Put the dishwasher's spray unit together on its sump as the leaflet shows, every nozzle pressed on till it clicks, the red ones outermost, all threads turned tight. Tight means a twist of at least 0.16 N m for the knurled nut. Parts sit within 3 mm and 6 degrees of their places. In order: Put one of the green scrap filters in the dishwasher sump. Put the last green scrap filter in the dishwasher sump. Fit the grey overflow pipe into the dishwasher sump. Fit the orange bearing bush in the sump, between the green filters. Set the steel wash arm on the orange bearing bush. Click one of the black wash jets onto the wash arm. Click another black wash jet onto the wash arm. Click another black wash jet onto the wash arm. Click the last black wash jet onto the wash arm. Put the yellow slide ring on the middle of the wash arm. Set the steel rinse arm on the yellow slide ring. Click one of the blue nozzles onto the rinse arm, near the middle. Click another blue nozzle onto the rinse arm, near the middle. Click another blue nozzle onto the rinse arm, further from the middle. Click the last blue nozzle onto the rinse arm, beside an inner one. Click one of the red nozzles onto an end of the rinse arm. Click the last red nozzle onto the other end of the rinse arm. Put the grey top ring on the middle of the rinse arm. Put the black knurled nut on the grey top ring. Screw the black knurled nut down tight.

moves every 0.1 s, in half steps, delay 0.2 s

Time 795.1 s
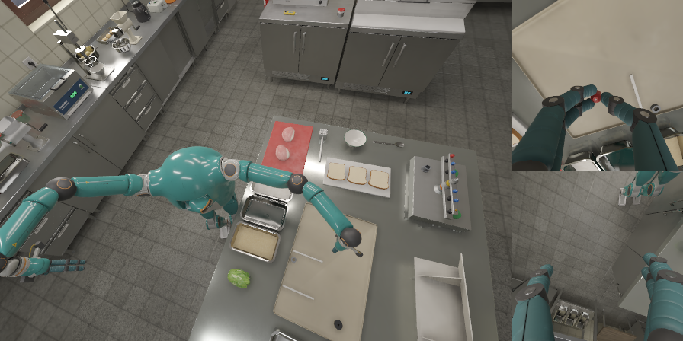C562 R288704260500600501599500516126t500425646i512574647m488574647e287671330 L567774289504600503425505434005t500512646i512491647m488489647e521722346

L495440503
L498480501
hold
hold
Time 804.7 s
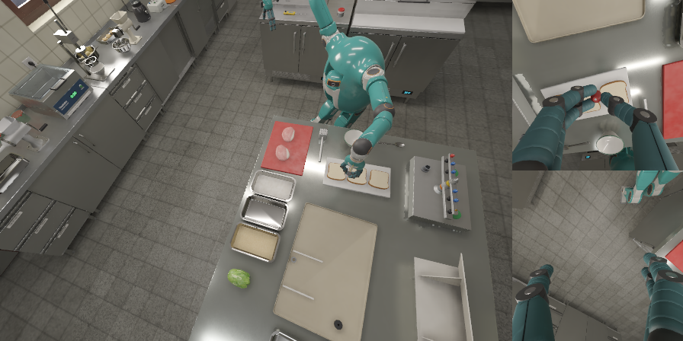C562 R500704634501600500538500408126t500425646i512574647m488574647e568671651 L593755369504600497419505558005t500512645i512491647m488489647e634714429

B454541496
B455540496
B456540496
B456539495
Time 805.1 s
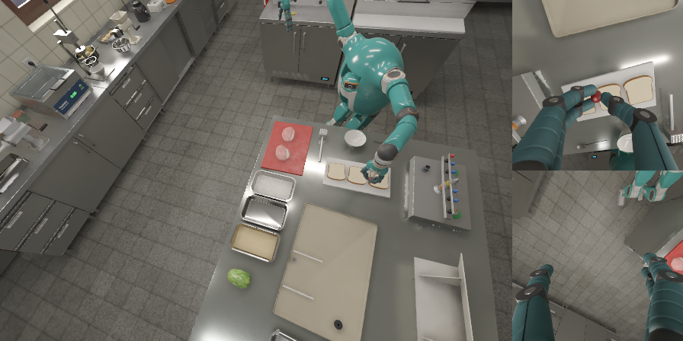C562 R527704627501600500537500407126t500425646i512574647m488574647e595671643 L615755361504600497419505559005t500512645i512491647m488489647e657714420

B457539495
B457538496
B458538496
B459537496
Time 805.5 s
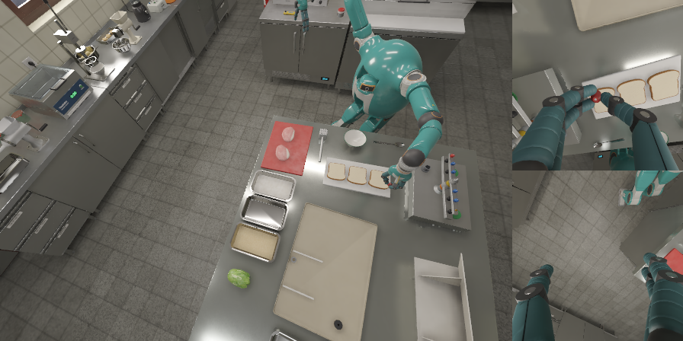C562 R552704620501600500536500407126t500425646i512574647m488574647e620671635 L636755353504600497420505560005t500512645i512491647m488489647e679714411

B460536496
B461535496
B463534496
Li500505498m500506498 B464532496
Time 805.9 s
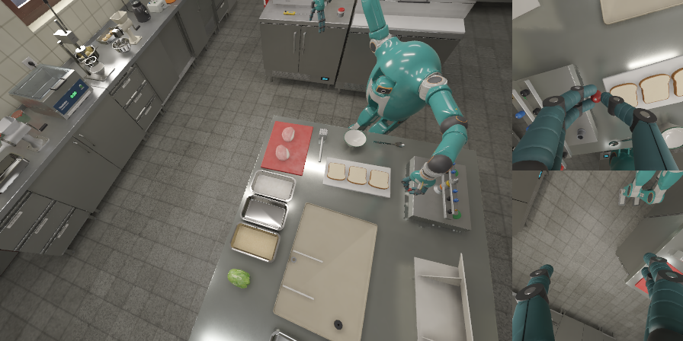C562 R575704613501600500535500406126t500425646i512574647m488574647e644671627 L657755345504600497421505561005t500512645i512491647m488489647e700714403

B465531497
B466530497
B467529497
B469528497
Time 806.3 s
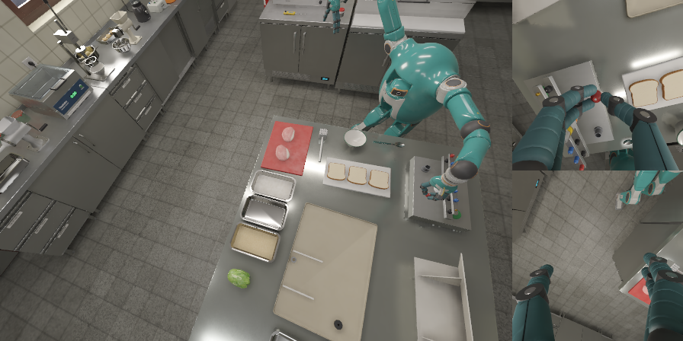C562 R594704607501600500534500406126t500425646i512574647m488574647e664671620 L672755338504600497422505562005t500512645i512491647m488489647e718714395

B471527497
B472525497
B474523497
B476521498
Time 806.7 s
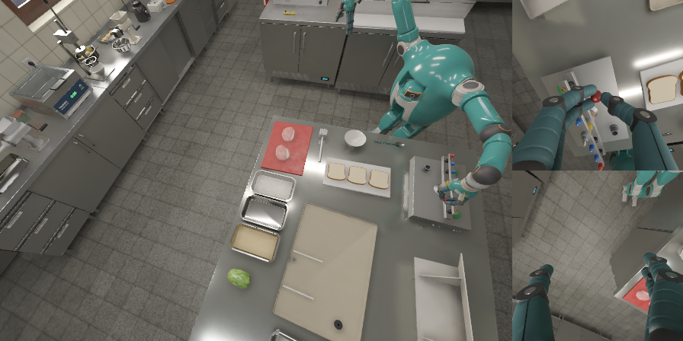C562 R614704601501600500533500405126t500425646i512574647m488574647e682671613 L690754331504600497422505563005t500512645i512491647m488489647e734714388

B477520498
B479519498
B481517498
B483515498
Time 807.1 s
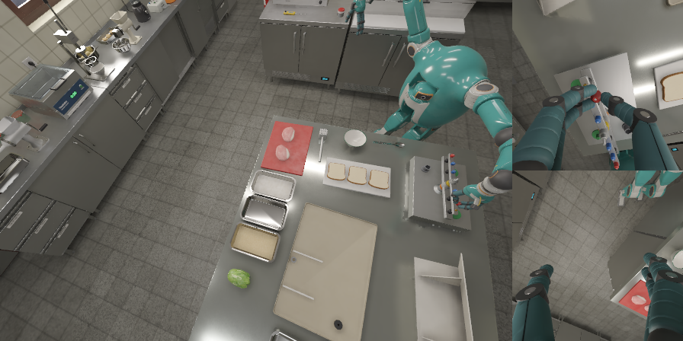C562 R627704596501600500532500405126t500425646i512574647m488574647e696671608 L701754326504600497423505563005t500512645i512491647m488489647e746714383

B485514498
B487512499
B489510499
B491508499
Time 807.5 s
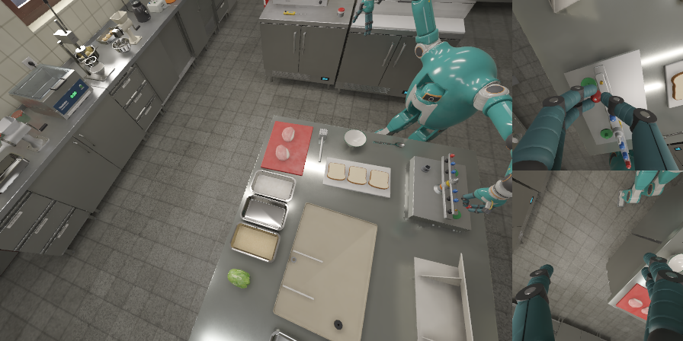C562 R637704593501600500531500405126t500425646i512574647m488574647e706671604 L710754322504600497423505564005t500512645i512491647m488489647e755714378

B493506499
B494504500
B496503500
hold
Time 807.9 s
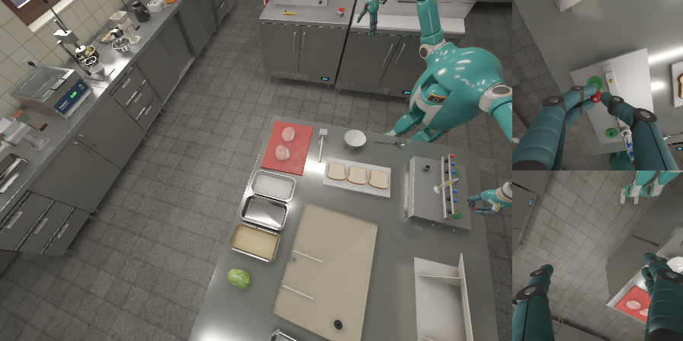C562 R643704591501600500531500405126t500425646i512574647m488574647e711671602 L714755320504600497423505564005t500512645i512491647m488489647e759714376

hold
hold
hold
hold
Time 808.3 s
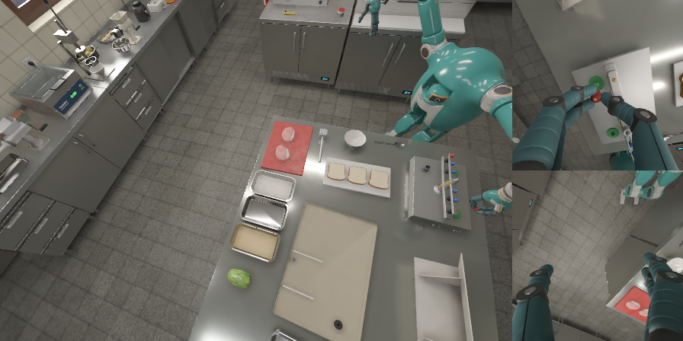C562 R644704591501600500531500405126t500425646i512574647m488574647e712671602 L715755320504600497423505564005t500512645i512491647m488489647e761714376

hold
hold
hold
B500501500
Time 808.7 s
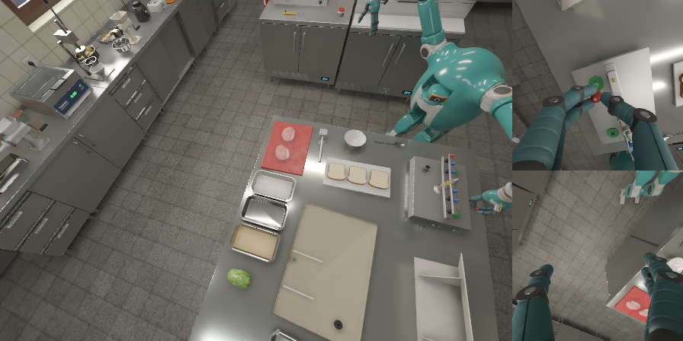C562 R644704591501600500531500405126t500425646i512574647m488574647e712671602 L715755320504600497423505564005t500512645i512491647m488489647e761714376

B503506500
B506512499
B508516499
B507514499
hold
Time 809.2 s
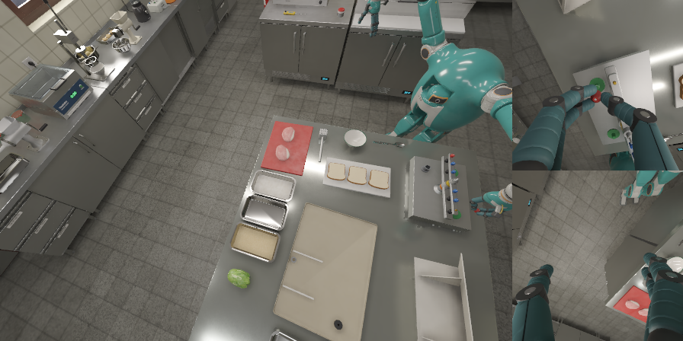C562 R643704588501600500531500405126t500425646i512574647m488574647e712671599 L714754317504600496423505564005t500512645i512491647m488489647e760714373

hold
hold
hold
hold
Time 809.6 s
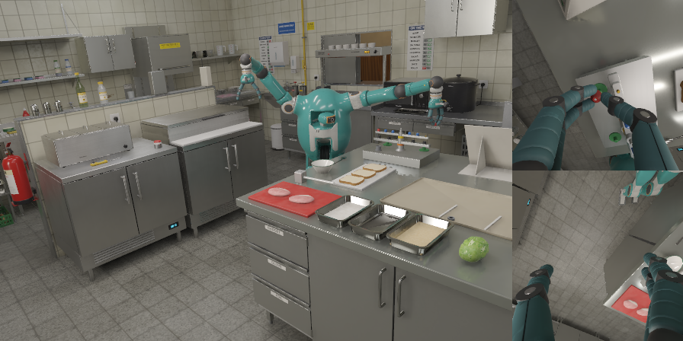C519 R480589886500600501598500481126t500425646i512574647m488574647e503556951 L751640817505600502407505464005t500512645i512491647m488489647e724600883

hold
hold
hold
L490496500498492499500
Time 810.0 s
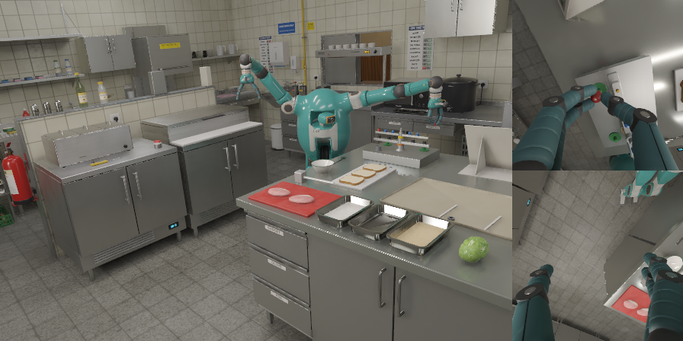C519 R480589886500600501598500481126t500425646i512574647m488574647e503556952 L751640816505600502407505464005t500512645i512491647m488489647e724600884

L478496500499484497500
L468504500498476496500
L461514500496470495500
L460522502495468497500
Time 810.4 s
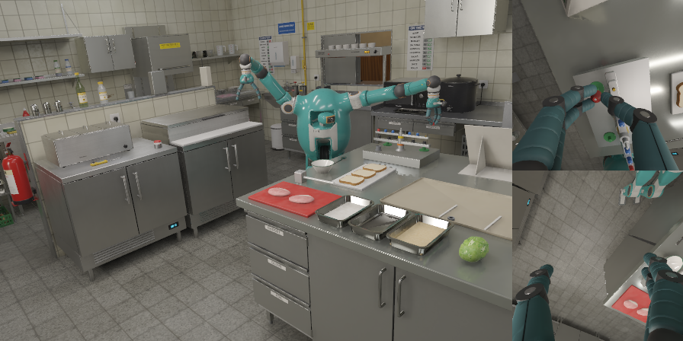C519 R479589886500600501598500481126t500425646i512574647m488574647e503556952 L749640817506600502409506459005t500512645i512491647m488489647e725600885

L464526503495468497500
L474526499495474497500
L484522499497482498500
L493514500500490500500
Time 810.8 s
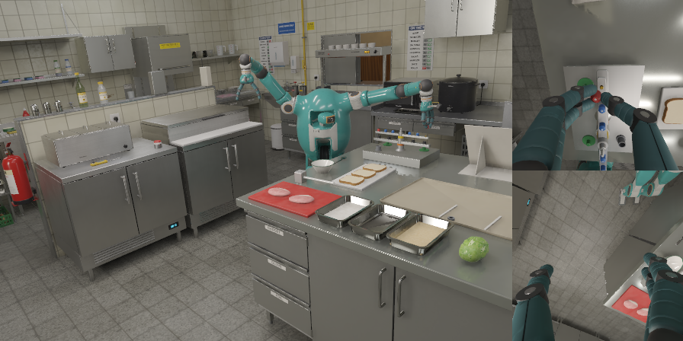C519 R479589886500600501598500481126t500425646i512574647m488574647e503556952 L740645817509600500423507437005t500512645i512491647m488489647e729601890

hold
hold
hold
L496520502488500489500
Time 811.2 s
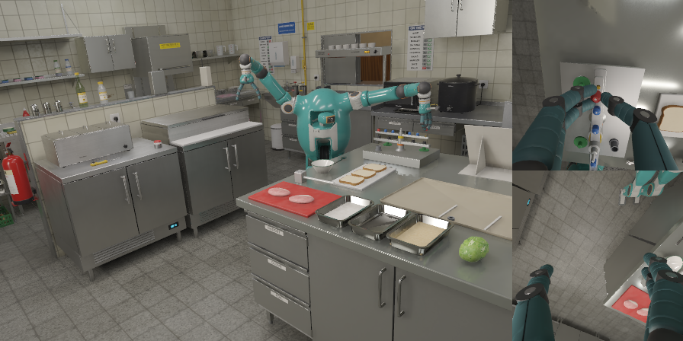C519 R479589886500600501598500481126t500425646i512574647m488574647e503556952 L738647817510600500427507432005t500512645i512491647m488489647e730602890

L491540506479498481500
L494538508486498485500
L498522503495500497500
L499514497
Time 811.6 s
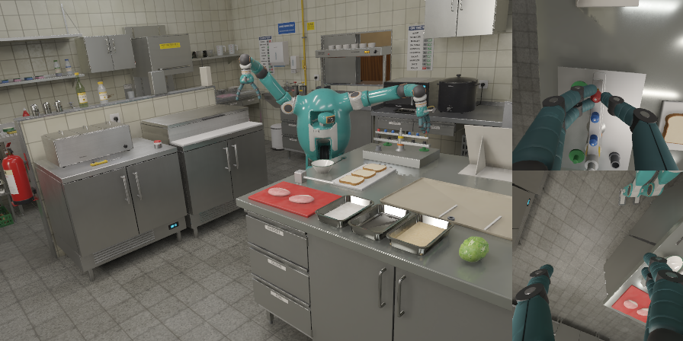C519 R479589886500600501598500481126t500425646i512574647m488574647e503556952 L738652817517598493428507431005t500512645i512491647m488489647e734602896

L499510497
L500510500
L503510499
L504508498
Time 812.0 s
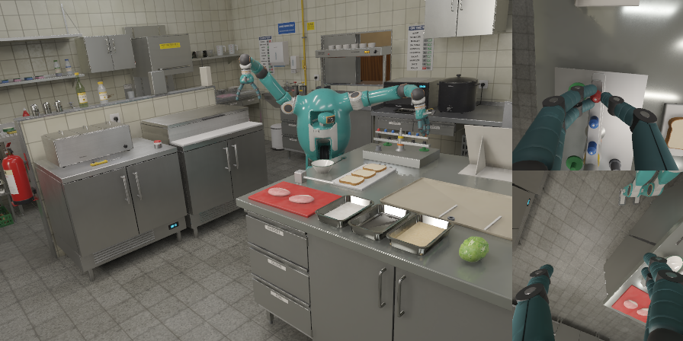C519 R479589886500600501598500481126t500425646i512574647m488574647e503556952 L737656817519598490428507431005t500512645i512491647m488489647e734602897

L503504495
L503502495
L503500495502500501500
L506502494510500509500t500494498i500505498m500507497
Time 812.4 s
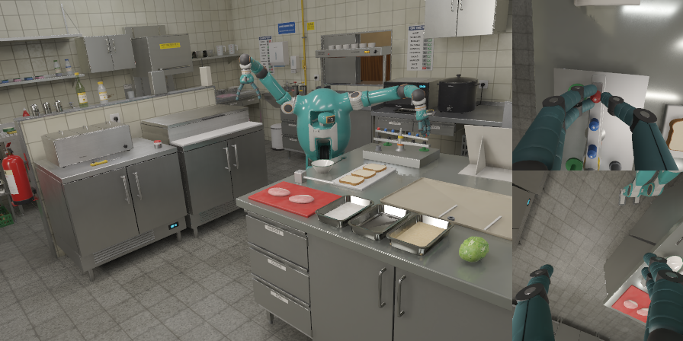C519 R479589886500600501598500481126t500425646i512574647m488574647e503556952 L738657817518598491428507431005t500512645i512491647m488489647e734603897

L506504494519500518500
L504506493524502521500
L502506497523502520500
L501504498514500512500
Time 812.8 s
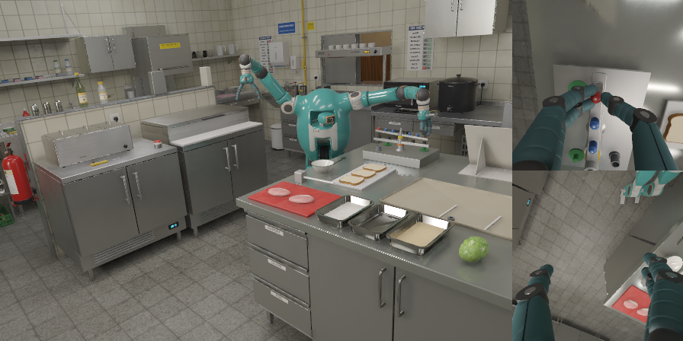C519 R479589886500600501598500481126t500425646i512574647m488574647e503556952 L739657816510600500427507432005t500512645i512491647m488489646e732604892

hold
L500502500502500501500
hold
hold
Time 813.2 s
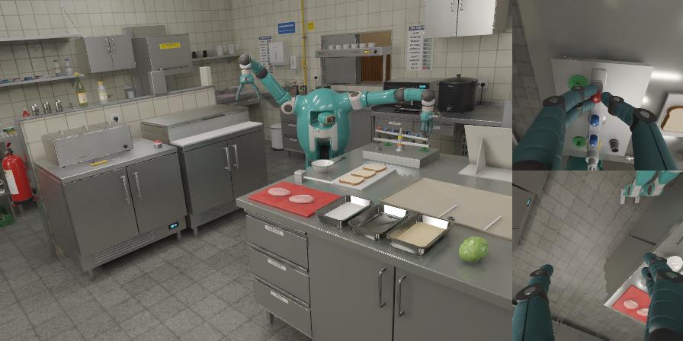C519 R479589886500600501598500481126t500425646i512574647m488574647e503556952 L739657816503600508427507432005t500512646i512491646m488489646e726607885

hold
L499504502t500492497i500505498m500507498
L499508502t500486494i500509496m500511496
L500510500t500483492i500512494m500514494
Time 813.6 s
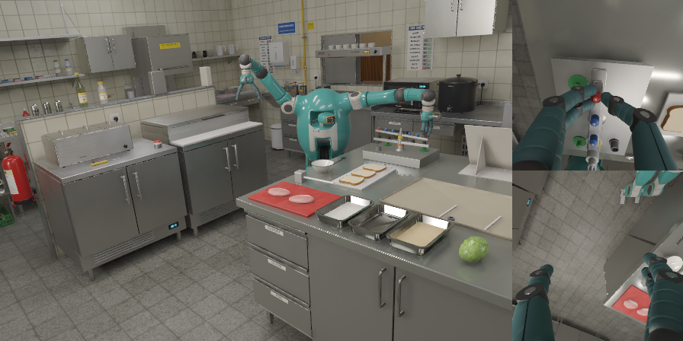C519 R479589886500600501598500481126t500425646i512574647m488574647e503556952 L739657816502600509427507432005t500512646i512491646m488489646e726607884

L500514500i500512495
L500516500
L500518500i500510496m500514494
L500520500
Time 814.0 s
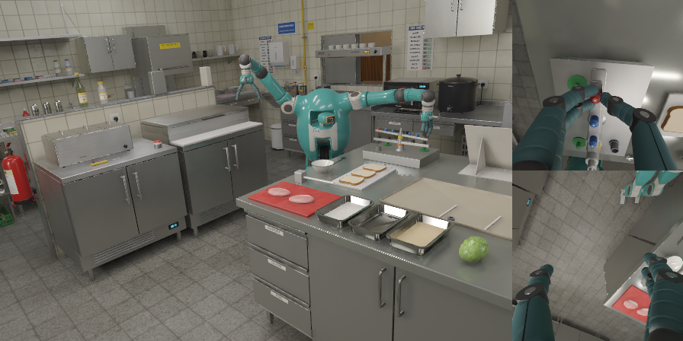C519 R479589886500600501598500481126t500425646i512574647m488574647e503556952 L739658816502600508427507432003t500511645i512493645m488489646e726607885

L500520500t500484492i500511495m500513495
L500516500
hold
hold
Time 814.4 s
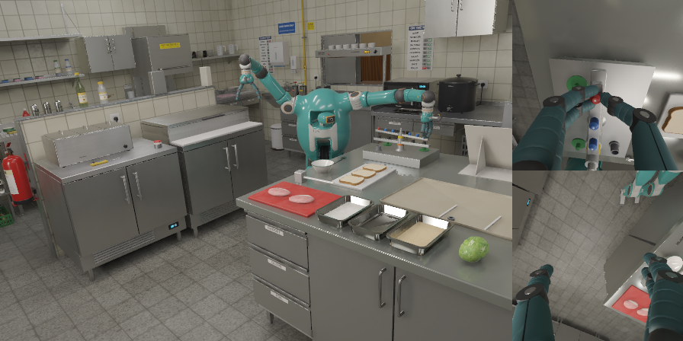C519 R479589886500600501598500481126t500425646i512574647m488574647e503556952 L739659816502600508427507432002t500511645i512493645m488490645e727608885

L500520500
L500524500
hold
hold
hold
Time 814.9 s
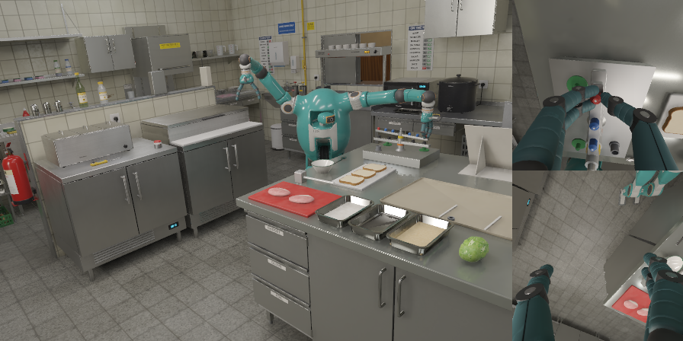C519 R479589887500600501598500481126t500425646i512574647m488574647e503556952 L739659816502600508427507432002t500511645i512494645m488490645e726608885

L500512500496502495500t500486493i500508497m500510497
L499500502493500493500t500487495i500507498m500509498
L499488502493500496500t500488495i500506498m500508498
L499478502t500489496m500508498
L499474502t500490496m500508497
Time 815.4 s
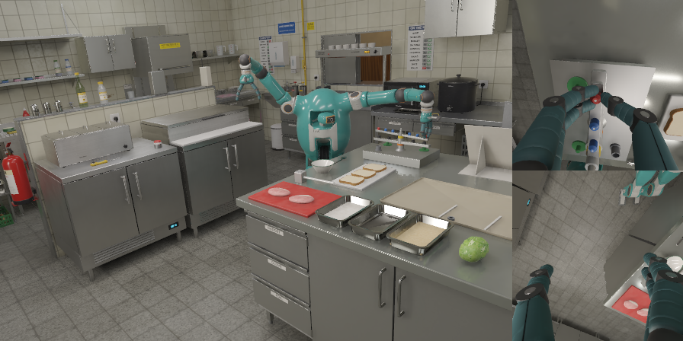C519 R479590886500600501598500481126t500425646i512574647m488574647e503556952 L738659816505600506427508433003t500511645i512493645m488490645e728607886

L500480500t500491496i500506497
L500492500i500506498
Lm500508497
L500498500
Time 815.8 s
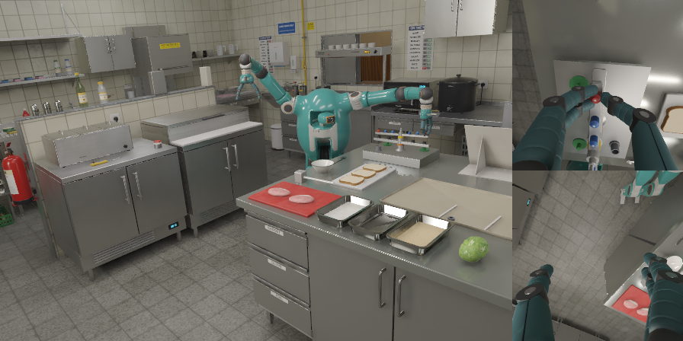C519 R479589886500600501598500481126t500425646i512574647m488574647e503556952 L738655816506600505427507433003t500512645i512493646m488489646e729605887

Lt500492497
hold
L498502499
L498518499
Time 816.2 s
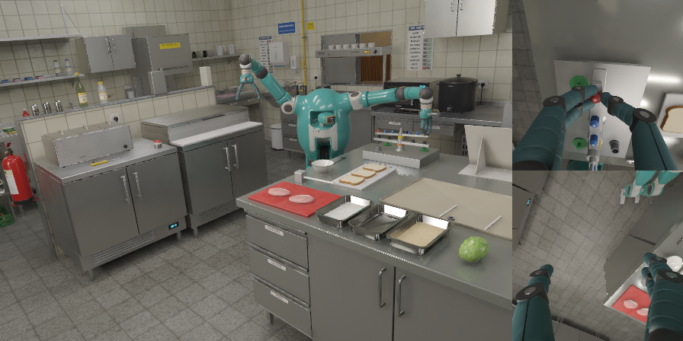C519 R479589886500600501598500481126t500425646i512574647m488574647e503556952 L738654816506600505426507433004t500512645i512492646m488489647e729605887

L498534496500502500500
L497530498
L498514499500502500500
L500496500
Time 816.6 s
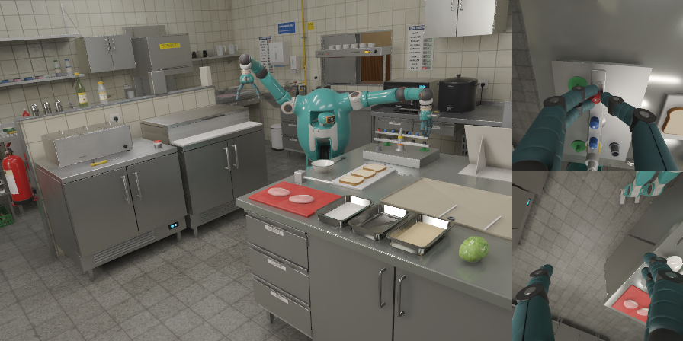C519 R479589886500600501598500481126t500425646i512574647m488574647e503556952 L738658816506600504426507433004t500512646i512493646m488489646e729606887

L499486502
L499486502
hold
hold
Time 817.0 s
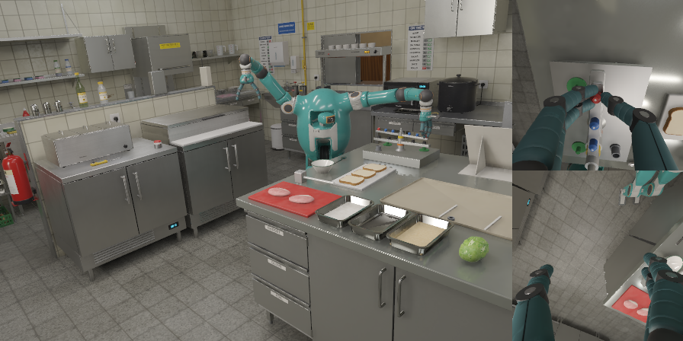C519 R479589886500600501598500481126t500425646i512574647m488574647e503556952 L738658816506600505426507434004t500512646i512493646m488489646e729606887

hold
Lt500496499i500503499m500504499
Lt500501500i500501500m500501500
Lt500502500i500498500m500499500
Lt500503500i500497500m500497500
Lt500503500i500496500m500496500
Lt500507499i500489500m500492499
Lt500507500i500486500m500491500
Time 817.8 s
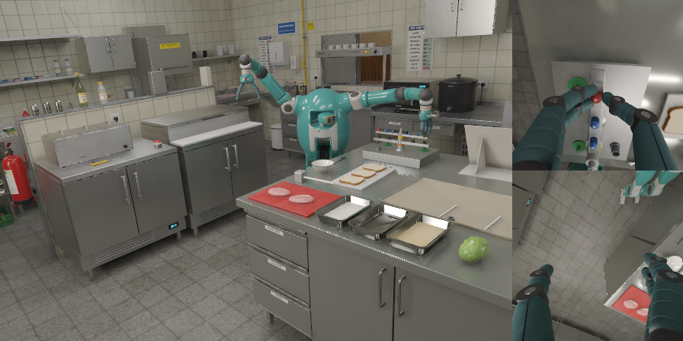C519 R480589886500600501598500481126t500425646i512574647m488574647e503556952 L738657816506600504426507434008t500515646i512491646m488487647e729606887

Lm500494500
Lt500503500i500494500
Li500499500
hold
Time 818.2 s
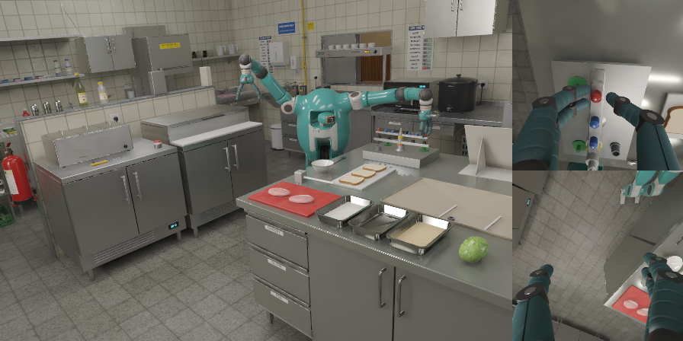C519 R479589886500600501598500481126t500425646i512574647m488574647e503556952 L738657816506600504426507434025t500521646i512479646m488479647e729606887

hold
L500492500t500504500i500497500m500495500
L500480500t500505500i500496500
L500462500
L500450500
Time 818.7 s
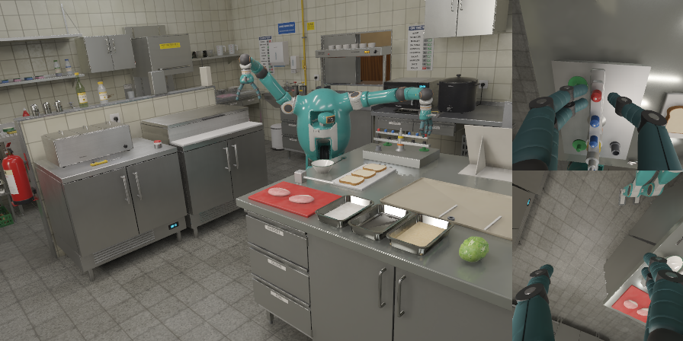C519 R479589886500600501598500481126t500425646i512574647m488574647e503556952 L738655816506600504426507434030t500524646i512477646m488477647e729606887

L500452500m500499500
L500464500
L500480500
hold
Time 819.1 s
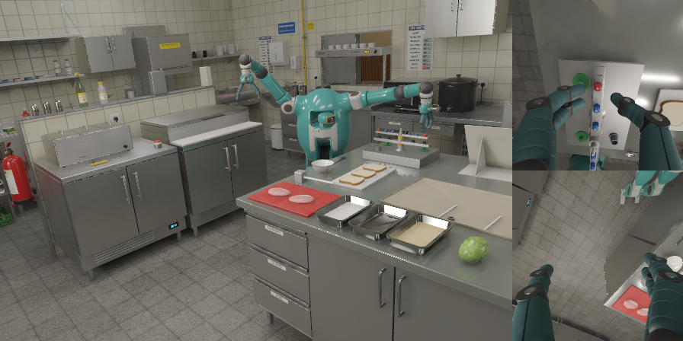C519 R479589886500600501598500481126t500425646i512574647m488574647e503556952 L738646816506600504426507434036t500527646i512474646m488474647e727603886

hold
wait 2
B502498500
B504496501
B505494501
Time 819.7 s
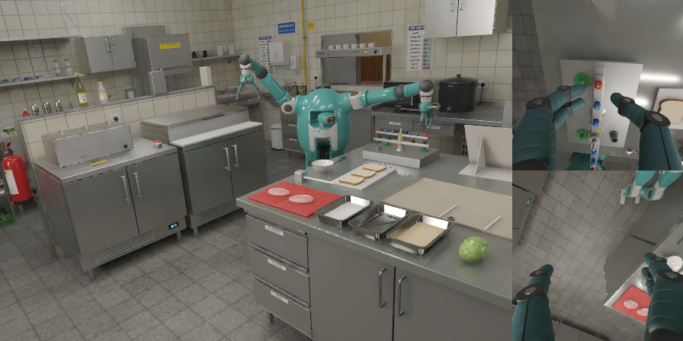C519 R479589886500600501598500481126t500425646i512574647m488574647e503556952 L738644816506600504426507434036t500527646i512474646m488474647e726602886

B507493501
B509491501
B511489501
B513487501
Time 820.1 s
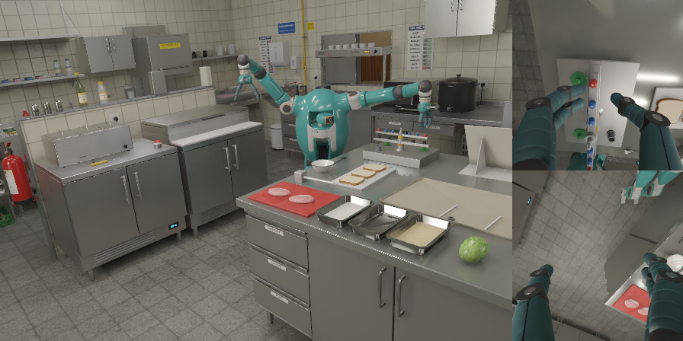C519 R476589884500600501598500481126t500425646i512574647m488574647e500556950 L735644814506600504426507433036t500527646i512474646m488474647e724602884

B515485502
B516484502
B518482503
B520480503
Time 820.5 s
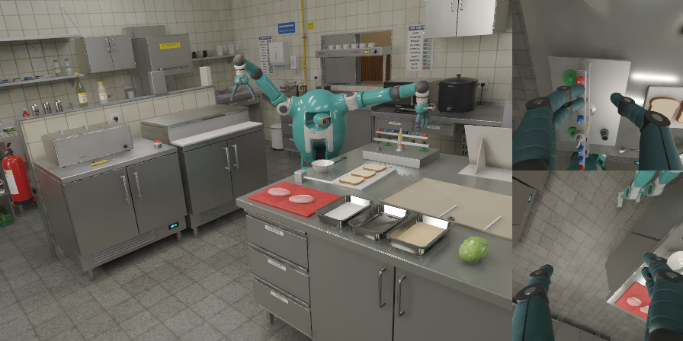C519 R470589879500600501598500482126t500425646i512574647m488574647e494556945 L729644810506600504426507433036t500527646i512474646m488474647e718602881

B521479503
B523477502
B524475503
B526474503
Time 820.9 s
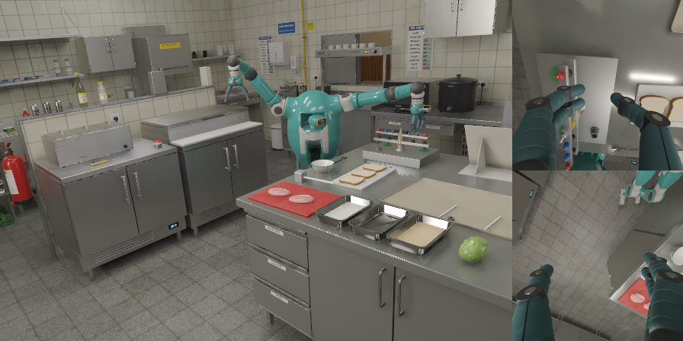C519 R460589870500600501598500482126t500425646i512574647m488574647e484556937 L720644804506600504427507432036t500528646i512474646m488474647e709602875

B527473504
B529471504
B530470504
B531469504
